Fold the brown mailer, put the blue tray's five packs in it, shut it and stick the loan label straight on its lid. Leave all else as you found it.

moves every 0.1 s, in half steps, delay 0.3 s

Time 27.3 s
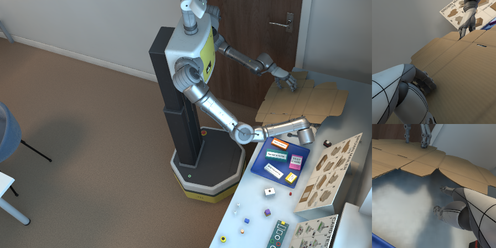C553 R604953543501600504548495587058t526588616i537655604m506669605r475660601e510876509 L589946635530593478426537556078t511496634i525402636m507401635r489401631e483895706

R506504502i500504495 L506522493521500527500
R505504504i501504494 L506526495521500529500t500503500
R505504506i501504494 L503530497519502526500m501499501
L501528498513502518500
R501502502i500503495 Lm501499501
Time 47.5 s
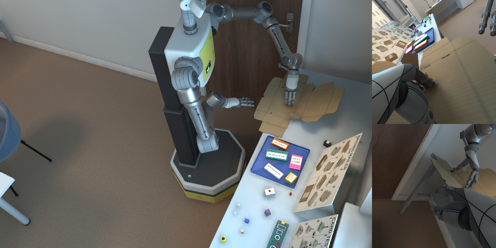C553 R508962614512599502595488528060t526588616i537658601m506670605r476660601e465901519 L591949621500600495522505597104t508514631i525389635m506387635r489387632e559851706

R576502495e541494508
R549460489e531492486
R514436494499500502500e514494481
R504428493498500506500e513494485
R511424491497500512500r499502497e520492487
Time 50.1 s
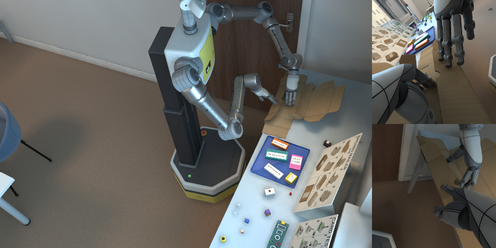C553 R541941608467594492592534520060t526588616i537658601m506670606r477661599e497891525 L591949621500600496521504598104t508514631i525389635m507385635r489387632e559851706

R453494518506502481500r493504493
R438494528505502483500r497502497e462520503
R435502531503502488500r498500501e465520513 Lm502510503
R434520533502502492500r499498505e461520518 Lm502511503
R442528529502500494500r501495509e464518517
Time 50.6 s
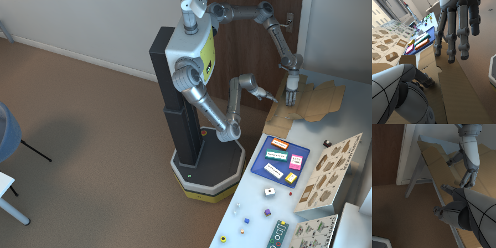C553 R535940610477597495595524521060t526588616i537658601m506670606r468667587e491894525 L591949620500600496521504598104t508514630i525389635m507385634r489387632e559850706

R464520517r503491516
Rr505491516 Lm502512502
Rr505492514 Lm502512502
Rr506492512
Rr507491512 Lm502512502
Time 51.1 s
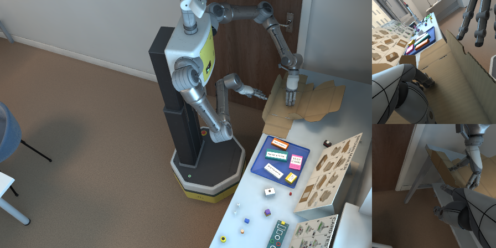C553 R523942617486599496597515521060t526588616i537658601m506670606r467664591e484898528 L591949621500600495521504598104t508514631i525389635m507386635r489387632e559851706

Rr507491512
Rr508491511 Lt500499500m502513502
Rr507493509
Rr507494508
hold
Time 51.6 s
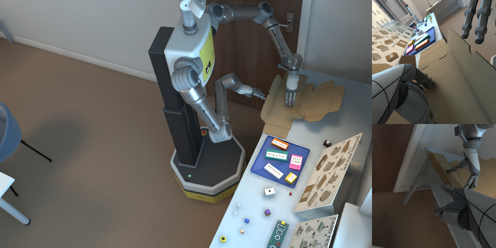C553 R523942617488599496597512520060t526588616i537658601m506670606r472660600e484898528 L591949620500600495521505598104t508515630i525389635m507386635r489387632e559851706

R505512497r501499502
Rr499502498 Lm502513502
Rr498506494
Rr496507492
R496490499r494509490
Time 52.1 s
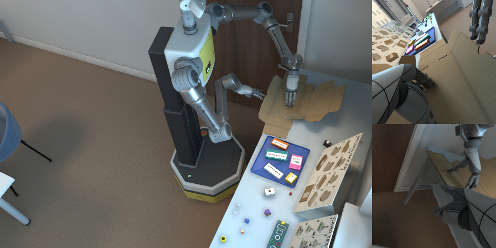C553 R522942617487599496597513521060t526588616i537658601m506670606r483651611e484898528 L591949620500600495521505598104t508515630i525389635m506386635r489387632e559851705

R483468508r493508489
R466480511502498501500r493504494
R453516505503494488500r497501499 Lm502513503
R464558494506490481500e473502465
R488580484506490479500r500499502e481496457 Lm502514502
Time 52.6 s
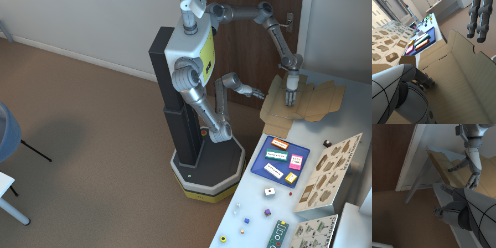C553 R521939618485599497597516521060t526588616i537658601m506670606r477661600e483898529 L591949620500600495522505598104t508515630i525389635m507387635r489387632e559851706

R505566483504492485500 Lm502514502
R503532490504496493500
R501508498
Lt500499501
hold
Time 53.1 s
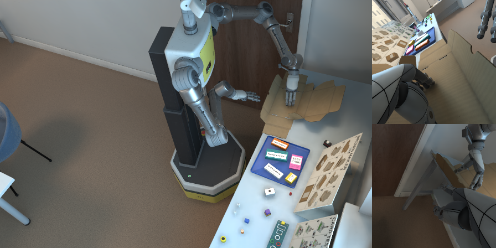C553 R516952617499600499596501528060t526588616i537658601m506670606r475660601e478899523 L591949620500600495521505598104t508515630i525389635m507387635r489387632e559851706

hold
R500498500
Lm501514501
R502498501
hold
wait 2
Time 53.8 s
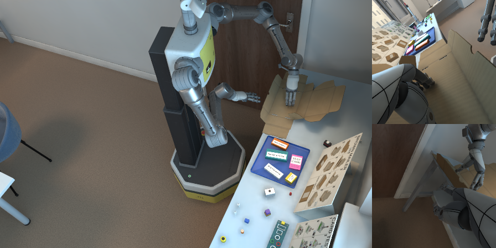C553 R516952616499600500596500528060t526588616i537658601m506670606r475659602e478898522 L591949620500600495522505598104t508515630i525389635m507387635r489387632e559851706

R528508483502502492500 L493518508m502514502
R555512468504502487500e517486470 L493520508
R558490465501500498500
R545460476496500513500
R539446480493500523500 Lm502514503
R543450481490500526500
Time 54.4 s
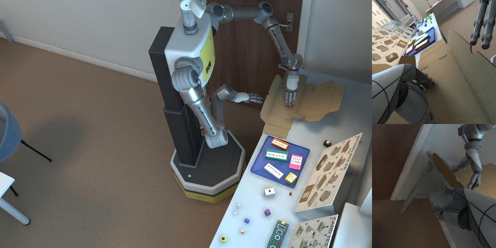C553 R522954614504600502596496527060t526588616i537658601m506670606r475659602e479897519 L591949620500600495522505598104t508516630i525389635m506387635r489387632e559851705

R545462480490500526500r499502496e566468501 L493520508
R545474480492500527500r498503495
R543486481492500527500r497504494
R537492486493500525500r496505492
R530498490494502519500r496505491
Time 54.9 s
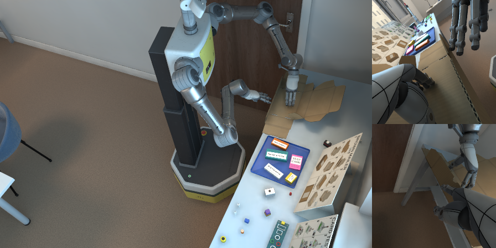C553 R533944608486599496595515527060t526588616i537658601m506670606r477657605e492891517 L591949620500600495522505598104t508516630i525389635m507387635r489387632e559851706

R521500492496502515500r496505491
Rr496505490 Lm501514503
Rr494506488
Rr493508486
Rr492509484
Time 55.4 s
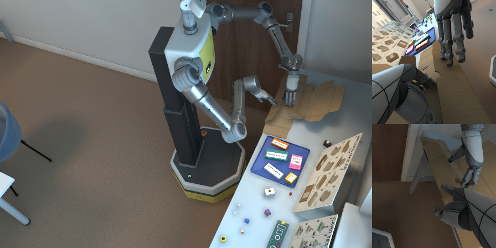C553 R540941605468594491591533526060t526588616i537658601m506670606r478657605e502886519 L591949620501600495521505598104t508516630i525389635m506387635r489387632e559851706

R507506496498502506500r492510482
Rr491509482 Lm502513502
Rr491507484
R504504495499502504500r491506486
R490504499502502494500r491503490
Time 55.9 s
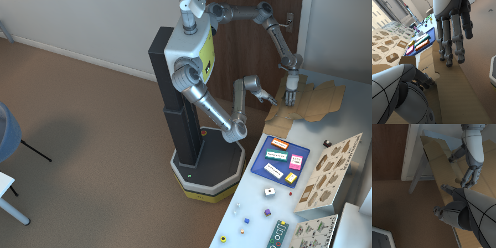C553 R540941605468594491590534526060t526588616i537658601m506670606r478659602e502886519 L591949620500600494522505597104t508516630i525389635m506388636r489387632e558851705

R474504505504502485500r491503492
R457506512508502481500r494502495 Lm502513502
R446506520508502481500r497500501e459524496
R441518522505502483500r498498504
R443528523504500485500r499497506
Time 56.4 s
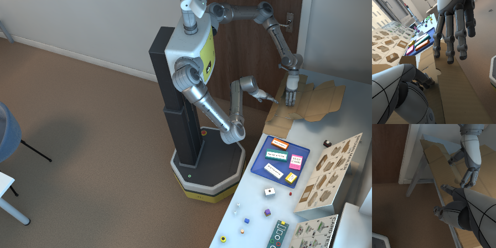C553 R538941606476597493593525527060t526588616i537658601m506670606r470666587e500887518 L591949620500600494522505597104t508516630i525389635m507388635r489387632e559851706

R452534521504500487500r500498505
R462532516503500490500r506496510
R476522510502500494500r507496509 Lm501512502
R489510503
hold
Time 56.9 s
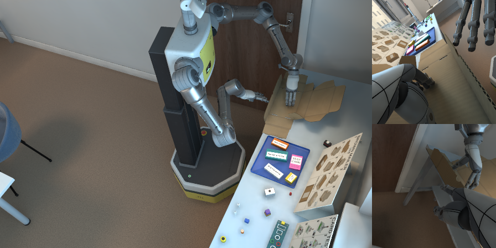C553 R525947612490599497596510527060t526588616i537658601m506670606r468664592e488894519 L591949620500600494521505598104t508516630i525389635m507388635r489387632e559851706

Rr501499501
R498494499 L493516508
R489462503e508496500 L493492508
R484426506e515494500 L497462512
R500410494501490498500e532480484 L514432525513492500500t500498501
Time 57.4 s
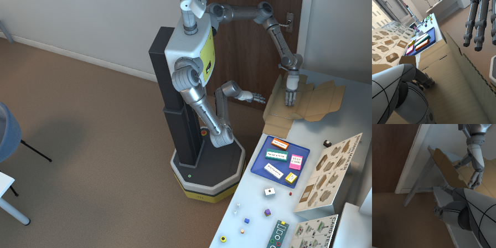C553 R523949612492600497596509528060t526588616i537658601m506670606r475659601e485895519 L591949620500600495522505597104t508516630i525389635m507387635r489387632e559851706

R523414478503480497500e547464462 L529418542516482501500t500497502m499493499
R547424466503476497500e557450448 L539426559518476501500t500497502m499489498
R562438466503476497500e561444449 L544442571518476501500t500498501m499490498
R576458474501476496500e561442455 L547464582518476501500
R585476481501476496500e557442462 L549482589518474501500
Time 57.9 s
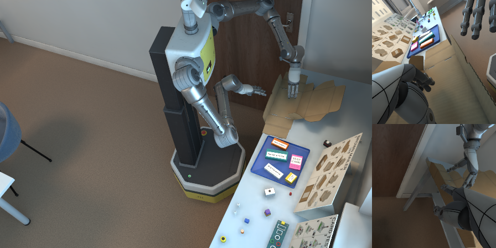C553 R525931610493600498593507536060t526588616i537658601m506670606r475660601e491892516 L595936628499600504514497599104t509512632i525389635m507395637r489387632e560841711

R592490485504476495500m501500500e553442468 L548490591518474501500
R594496486504476495500 L548492593518476501500
R594500484504476495500 L548492591518476501500
R594498484504476495500 L550490592517476499500
R592500483506476495500 L548492591517476499500
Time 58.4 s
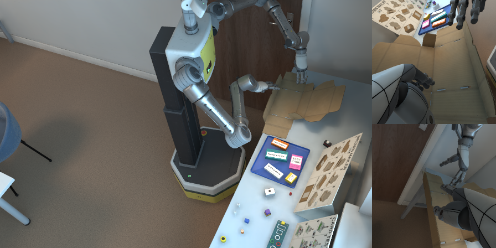C553 R547924605497600499583503555060t526588616i537658601m506670606r475660601e505877505 L607929650495598519491481598104t509511633i525389635m507388635r489387632e558829719

R587498486506478495500 L546492586517478499500
R557498492e530464498 L528494554513486500500
L509496519506494500500
R499500498501500498500
L495496496
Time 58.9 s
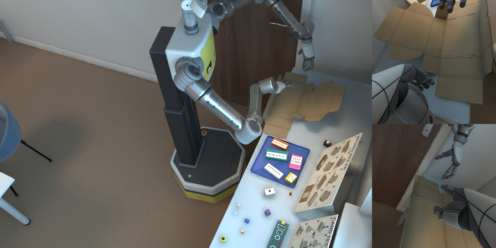C553 R571923602500600501570499572060t526588616i537658601m507670606r475660601e517863501 L620928674490594531472467590104t509511633i525389635m507388635r489387632e557826721

hold
hold
R498502499
R496502499
R494500498
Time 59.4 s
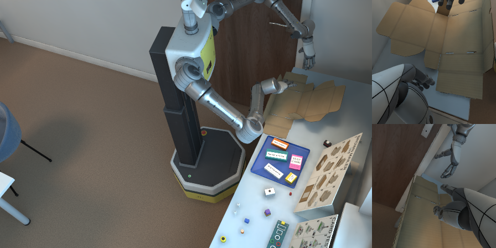C553 R572923601501600501570499572060t526588616i537658601m507670606r475660601e519861501 L620927675489594533471466589104t509511633i525389635m507388635r489387632e557825721

hold
hold
hold
Rt499498502i499498502
Rt495479513i496489513m500493508r501498503
Rt489445521i492475524m500479519r505488513
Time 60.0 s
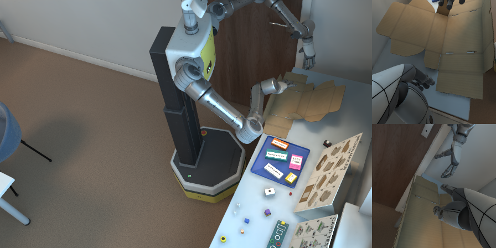C553 R571924601501600501570499572060t526588616i537657601m507670606r475660601e519862501 L620928675490594533471466589104t509511633i525389635m507388635r489387632e557825721

Rt486426516i490466526m500456526r509474523
Rt488427504i492467520m500458520r511464524
Rm500472510r508474514
Rt497476495m500485502r504482507
Rr501490503
hold
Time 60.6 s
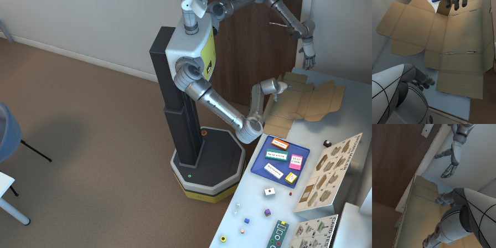C553 R571924601501600501570499572100t511504637i526618633m506623634r486627627e519862501 L620928675490594533471466589104t509511633i525389635m507388635r489387632e557825721

Rt500499500 Lt500497501i501496499m500499500
Lt503481504i503483493m500489499r499496499
Lt510440502i507471484m500474494r496482494
Lt513423491i509466475m500454479r491467483
Lt514427480i509472475m499458474r489467479
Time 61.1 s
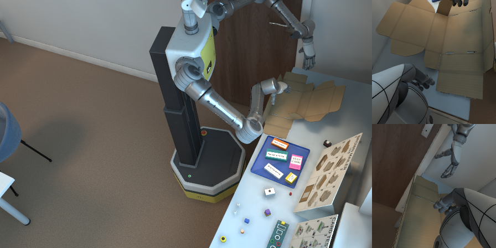C553 R571924601501600501570499572104t509490633i525613635m506612635r489613632e519862501 L620928675490594533471466589104t509510633i525388635m507387635r489387632e557825721

Lt509457481i505485484r491474477
Li503491489m500490489r495486485
Lt502493495
hold
Li500498497e499512498
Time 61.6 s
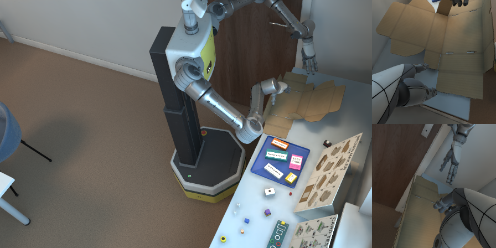C553 R571924601501600501570499572104t509490633i525613635m506612635r489613632e519862501 L620928675490594533471466589063t525419621i536347607m506334610r477347609e557825721

Lt500499499e489534503
Le480556505
L496498499e474564505
Le475566499
Le474570495
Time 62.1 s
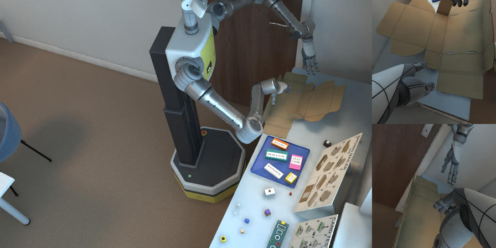C553 R571924601501600501570498572104t509490633i525613635m506612635r489613632e519862501 L621927675490594533471466589059t526412616i537344603m506330605r475340601e556828722

Le474572488
L498498499e474574482
Le476574476
Le477576470
Le478576462
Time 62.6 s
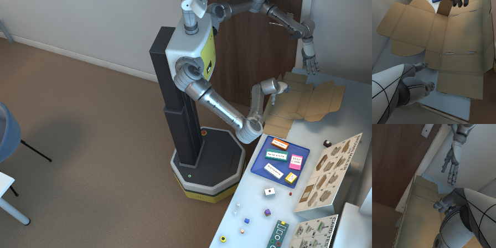C553 R571924601501600501570499572104t509490633i525613635m506612635r489613632e519862501 L620927675489594532471466590058t526412616i537344603m506330605r475340601e548844723

Le482564461
hold
hold
hold
hold
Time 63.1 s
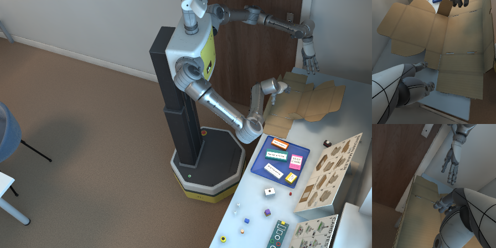C553 R571924601501600501570499572104t509490633i525613635m506612635r489613632e519862501 L620928675489594532471467590058t526412616i537344603m506330605r475340601e541864716

Re490516505
Re469546514
Re452570523
Re442578533
Re440578543
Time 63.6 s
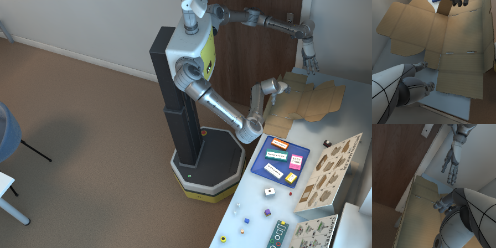C553 R571924602501600501570498572104t509490633i525613635m506612635r489613632e518863502 L621928675490594533471466589058t526412616i537344603m506330605r475340601e541863716

Re439576553
Re440570562
Re459548548
hold
hold
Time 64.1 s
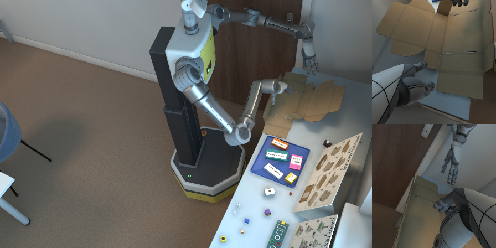C553 R571924602500600502569498572104t509490633i525613635m506612635r489613632e503882510 L620927675490594533471466589058t526412616i537344603m506330605r475340601e541863716

R499498498
hold
R500502500t500502501i500498501m500498500r500498500
R516524501500496500500t501506501i500494501m500494500r500495500
R535548502500494500500t501509500i500491500m500491500r500492500
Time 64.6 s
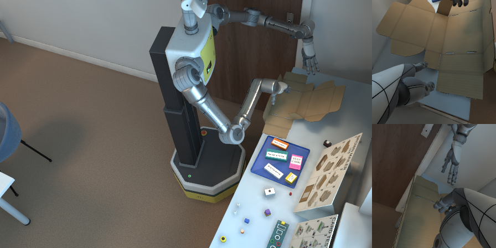C553 R571924601501600501570498572104t509490633i525613635m506612635r489613632e498888516 L621928675490594533471466589058t526412616i537344603m506330605r475340601e541863716

R539566501500492500500t502509500i500492499m500495500r500491500
R529572500501492498500m500495500r500496500 L502504499
R517576499501492498500i500501499m500496500r500497500 L524528497
R509574498501494498500t500497498i500501500m500497500 L548556491
R503558497501496498500t500499500i500499500 L558576479
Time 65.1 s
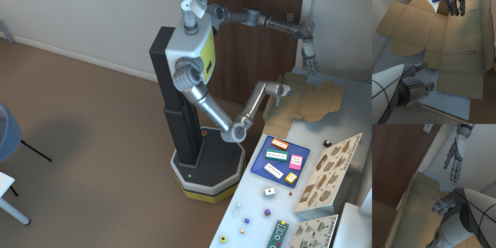C553 R578935602500600501566499575086t510501636i525601636m506604635r489603632e501887519 L621928675490594533471466589058t526412616i537344603m506330605r475340601e542864715

R501538498i500499500 L549578468
R498522499t500501500 L513556448
R494516498 L479528436
R492522498t501503500 L474510455
R494526498t501504501 L485500481499504498500
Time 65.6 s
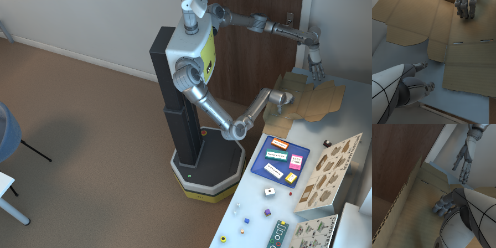C553 R580949602501600501563499578085t510500634i525601635m506601635r489602632e501888522 L631942672488594532471466589058t526412616i537344603m506330605r475340601e551866701

R495526496 L489472503500514500500i502498496
Rt501505501m501502502 L485448510500522500500
Rt501507501m501503502 L480452503500526500500i503497495
L479472492500524500500i503496494
Rt501508501m501504502 L482484484499522502500i503496493
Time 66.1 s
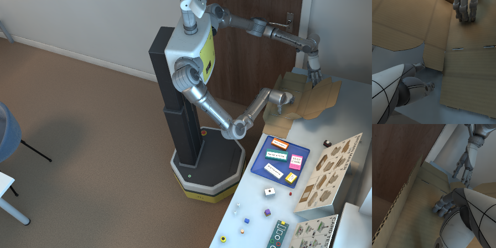C553 R581949603501600501563499578086t510498633i525600635m506599634r489602632e501888523 L627942664492594533476466591058t526412616i536344603m507330605r475340601e549868701

Rt501509501 L484486483499520502500
Rt501509501m501505502 L489490488499514502500i502498495
Rt502510501 Li502497494
Rm501505502 Li502496492
Rt502511501 Li502496491
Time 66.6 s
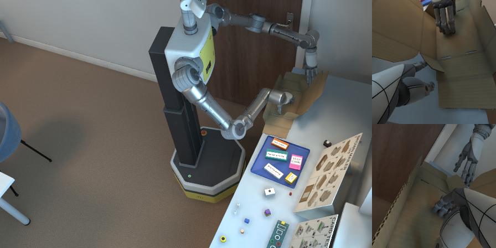C553 R581949602502600501563498577086t510498633i525601635m506599635r489602632e501888523 L623936662498594534493466594059t526412616i537343601m507330605r475340601e548867704

Rm501505502 L496498499500502500500i502495490
Rt502512501 L472490504500510500500i502495490
Rm501506502 L448484506500520500500i503495489
Rt502513501 L449482489500526500500i504496490
Rm500506502 L460490465499528502500i504496491
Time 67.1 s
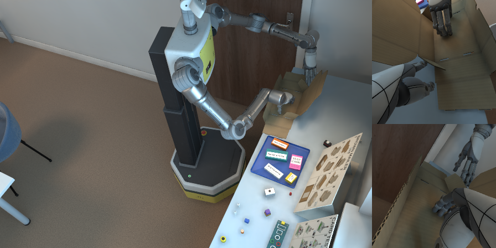C553 R580949602502600501563498577085t510499633i525601635m507600635r489602632e501888523 L622936662499594534496466594060t526412616i536341600m506330605r475340601e547867706

Rt502513501 L458510450499526502500i502497492
L453532447499520502500i499500500
Rt502514501 L465540448499512502500i498503505
L489532453i498504506
L503520470
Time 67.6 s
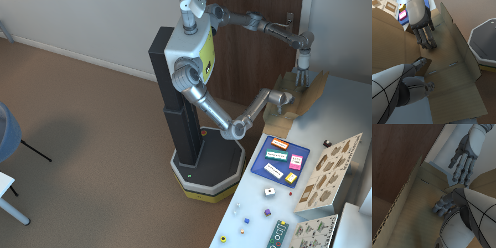C553 R580949602502600501563498577085t510499633i525601635m507600635r489602632e501888523 L612934657506594534515466593061t526412616i540338593m506331607r475340601e544867709

Rt502515501m500506501 L503504490
Rt502515502 L496484522i500498497
L494468542
Rt502515502 L511466547500498500500r500500499
Rt502515501 L530470540500496500500
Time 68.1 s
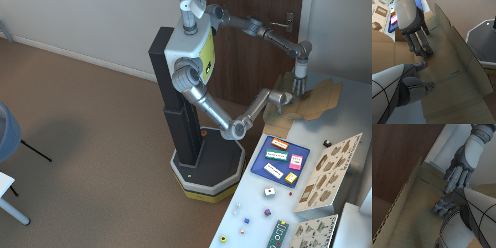C553 R580949602502600501563498577085t510500633i525601635m507601635r489602632e501888523 L608941648507594533520466592058t526412616i537345604m506330605r475340601e544871704

L542474533
Rt501507501i500498501m500501501 L540474535502494501500r500499500
Rt500508501i500495501m500498500 L516476551502490501500
Rt500512501i500493501m500496500 L489476566504486499500
Rt500515501i500493500 L474476576504486499500
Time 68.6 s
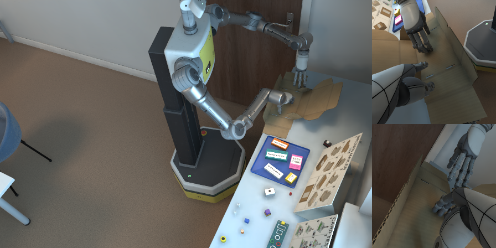C553 R580949602502600501563499577084t510500634i525601635m507601635r489602632e501888523 L613932659507594533518466592058t526412616i537345604m507330605r475340600e545865710

Rt501516501 L472478569504486499500
Rt501516501i500495500 L483486543
Rt501515501
Rt501513501i500496501m500499501 L500498500502500501500
Rt500511501i500497501
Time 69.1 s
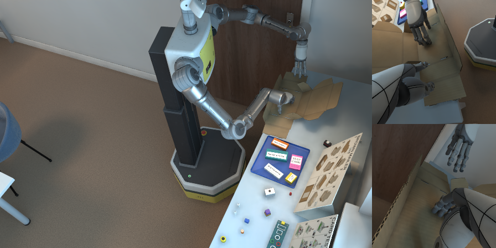C553 R581949603501600501563498577084t510498634i525598636m506599635r489602632e501888523 L610927674504593536508464593058t526412616i537345604m507330605r475340600e539861721

Rt500509501i500499500m500500501 L493500502e494506498
Rt500509501 L463500518502496501500
Rt500510501i500498500m500499500 L429502536502490501500
Rt500510501 L410500545502488501500
Rt500508501i500499500m500500501 L407500546502488501500
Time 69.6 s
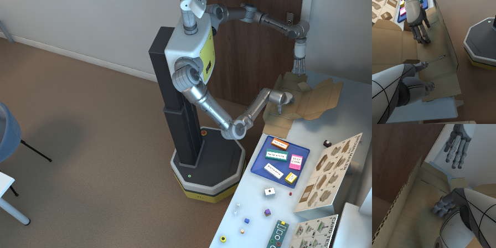C553 R581949603501600501563498577084t510498634i525598636m506599635r489602632e501888523 L609926676503593537507463593058t526412616i537345604m507330605r475340600e537860722

Rt500507501i500500501 L410500545502490501500
Rt500506501m500501501 L410502543502490501500
Ri500501500 L407512533501488502500
Rt500508501i500499500m500500501 L406524523501488502500e420494531
Rt501513501i500496500m500498500 L413540506502488501500e427514514
